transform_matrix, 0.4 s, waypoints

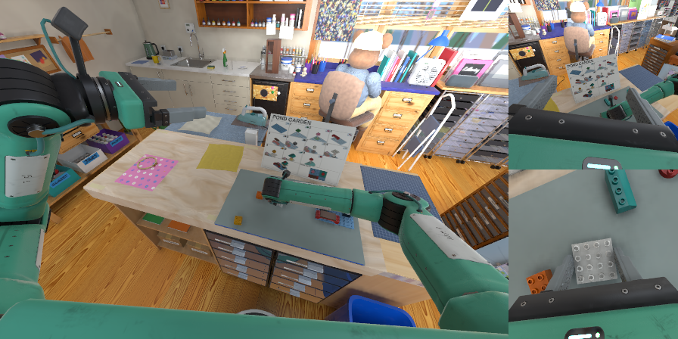R 631 -81 26, 46 -21 -87, -40 -91 1, 63. L 484 171 552, 72 -65 -26, -69 -70 -17, 110. Base. Camera 137 6 696, 71 4 -70, 6 -100 0
right matrix: 0.793 -0.404 0.455 0.631 -0.347 -0.915 -0.207 -0.081 0.500 0.007 -0.866 0.026; gripper: 0.063
left matrix: 0.072 -0.691 0.719 0.484 -0.296 -0.703 -0.646 0.171 0.952 -0.166 -0.256 0.552; gripper: 0.110
base: 0.000 0.000 0.000

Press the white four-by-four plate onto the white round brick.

right matrix: 0.802 -0.382 0.459 0.624 -0.331 -0.924 -0.191 -0.115 0.498 0.001 -0.867 0.063; gripper: 0.053
left matrix: 0.072 -0.691 0.719 0.485 -0.298 -0.703 -0.646 0.171 0.952 -0.168 -0.257 0.552
